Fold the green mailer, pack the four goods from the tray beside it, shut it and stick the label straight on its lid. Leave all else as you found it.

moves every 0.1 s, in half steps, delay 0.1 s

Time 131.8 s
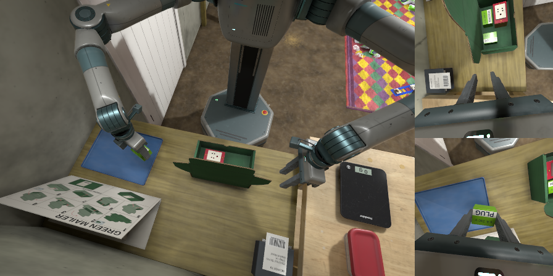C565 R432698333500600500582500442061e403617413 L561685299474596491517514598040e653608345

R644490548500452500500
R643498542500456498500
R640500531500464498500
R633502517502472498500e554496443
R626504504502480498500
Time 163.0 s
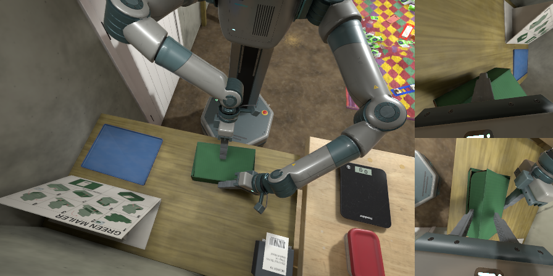C565 R511693330495595470484470406060e447590384 L507714301431571514431429514000e622638335

hold
R495502493500498500500
R493506491
R493510487502498500500
R493512485504498500500
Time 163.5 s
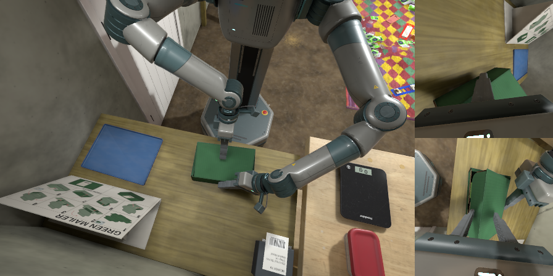C565 R511694330495596472485471405057e446590384 L507714301431571514431429514000e622638335

R495522491506500499500
R496532498506500499500
R497540506508500499500
R499538510510500499510
R498528516518500498500
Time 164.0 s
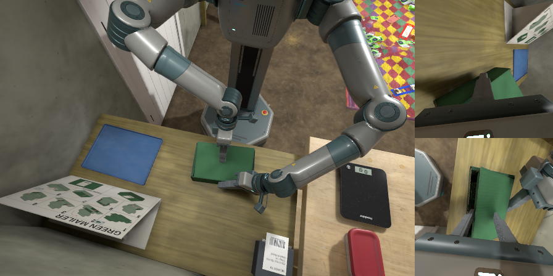C565 R510700329497597477485477404057e447596383 L506714301431571513431429514000e622638335

R500516522526502497512
R500512524533502495500
R502512522533500495500
R502514516529500495500
R501516512522500496500
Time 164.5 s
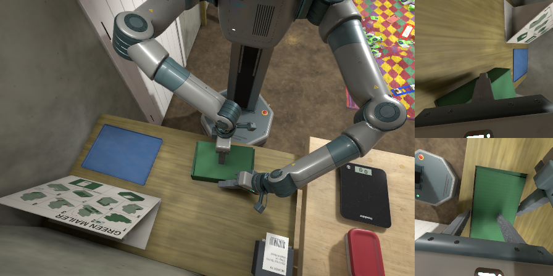C565 R511704333499600497484497401080e447603381 L506714302431571514431429514000e622638335

R501518508514500497500
R499518506510500499503
R500512504
R500512504
hold
